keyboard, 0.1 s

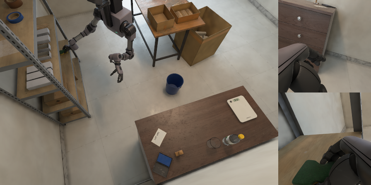R -1049 1569 1447, -72 61 -32, -45 -5 89, 40, tips 16 16 125, 23 71 125, 5 71 126, -11 40 64, -27 38 59. L -268 1328 845, -51 70 -49, -73 -5 69, 96, tips 15 12 123, 26 -105 124, 5 -106 125, -16 -106 122, -40 -102 103. Base. Camera 2093, -1 89 45, 100 1 0

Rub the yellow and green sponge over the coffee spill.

R> x15
